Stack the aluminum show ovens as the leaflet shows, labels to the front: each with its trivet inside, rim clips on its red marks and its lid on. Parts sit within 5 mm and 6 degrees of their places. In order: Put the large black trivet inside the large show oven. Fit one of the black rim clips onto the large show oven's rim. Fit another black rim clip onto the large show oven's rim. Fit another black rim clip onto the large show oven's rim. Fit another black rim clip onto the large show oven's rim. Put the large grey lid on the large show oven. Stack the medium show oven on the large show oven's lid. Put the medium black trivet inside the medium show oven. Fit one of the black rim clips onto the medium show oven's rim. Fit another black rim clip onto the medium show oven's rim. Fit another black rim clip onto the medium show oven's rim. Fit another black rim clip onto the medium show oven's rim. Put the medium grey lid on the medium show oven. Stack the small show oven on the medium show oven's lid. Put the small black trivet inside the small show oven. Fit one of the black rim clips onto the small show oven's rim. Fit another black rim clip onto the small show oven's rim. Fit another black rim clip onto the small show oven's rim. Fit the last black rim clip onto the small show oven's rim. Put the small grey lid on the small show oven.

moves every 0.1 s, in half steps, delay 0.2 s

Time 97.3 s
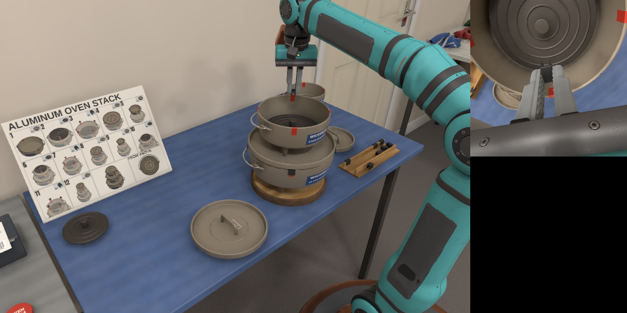C535 R537618501501600500400501505012

R428522482499506503500
R466522490
hold
R496504497500500500500
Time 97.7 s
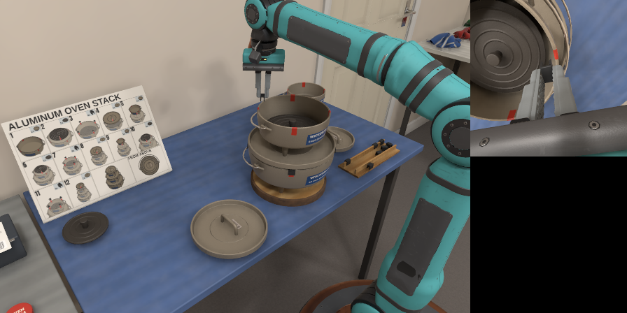C535 R517619496500600500401500510012

R501498497
hold
hold
R502512499
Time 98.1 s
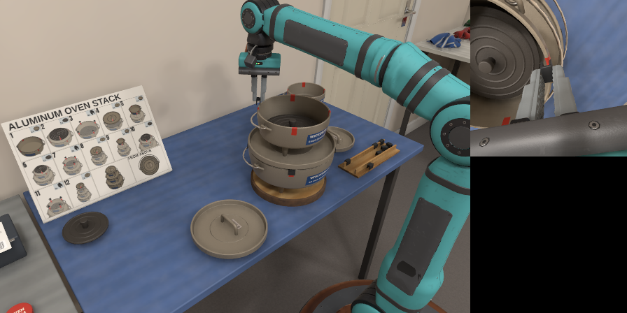C535 R515621496500600500401500511012

R502526499
R502534499
R501532497
R499524498
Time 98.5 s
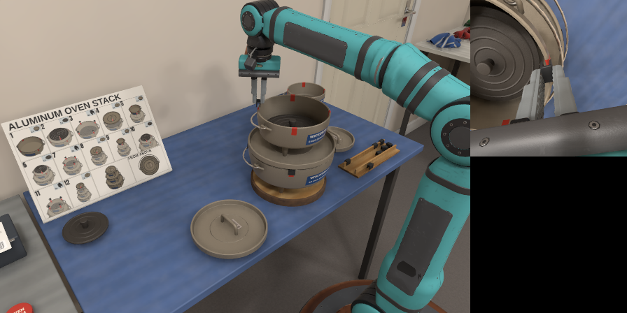C535 R515624496500600500401500511012

R499516498
hold
R501502497500500500510
R501498497500500500509
